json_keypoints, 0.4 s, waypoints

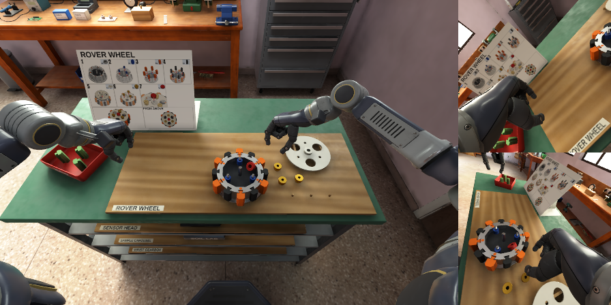R 527 -144 137, -24 20 -95, 63 78 1, 22, tips 15 21 125, 15 72 125, 6 43 74, -10 40 66, -21 39 60. L 474 295 173, 0 0 -100, -96 26 0, 23, tips 15 -20 125, 15 -73 126, 7 -44 74, -10 -40 66, -21 -39 60. Base. Head 0 52. Camera 109 1 638, 61 0 -79, 0 -100 0
{"right": {"points": [556.0, -168.7, 250.5, 513.6, -160.5, 136.6, 539.8, -128.0, 136.8], "thumb": [15.2, 21.2, 124.9], "index": [15.5, 72.5, 125.2], "middle": [6.1, 43.4, 74.3], "ring": [-10.0, 40.2, 65.7], "little": [-21.3, 38.6, 59.5]}, "left": {"points": [474.2, 294.7, 293.4, 453.3, 300.7, 173.4, 495.2, 289.3, 173.4], "thumb": [14.7, -20.0, 124.6], "index": [14.9, -73.4, 125.7], "middle": [6.5, -43.6, 73.8], "ring": [-9.5, -40.1, 66.1], "little": [-21.1, -38.9, 59.9]}, "base": [0.0, 0.0, 0.000], "head": [0.002, 0.907]}

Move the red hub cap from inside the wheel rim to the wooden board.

{"right": {"points": [527.8, -123.6, 240.2, 480.5, -88.8, 133.5, 515.7, -66.0, 133.5], "thumb": [15.3, 21.3, 125.0], "index": [15.3, 72.7, 125.2], "middle": [6.1, 43.1, 74.1], "ring": [-10.1, 40.2, 65.7], "little": [-21.1, 38.5, 59.5]}, "left": {"points": [474.1, 294.7, 293.7, 453.4, 300.7, 173.7, 495.1, 289.3, 173.7], "thumb": [14.9, -20.1, 124.6], "index": [14.5, -73.2, 125.8], "middle": [6.4, -42.9, 73.7], "ring": [-9.6, -40.1, 65.7], "little": [-20.6, -38.9, 60.0]}, "head": [0.003, 0.907]}
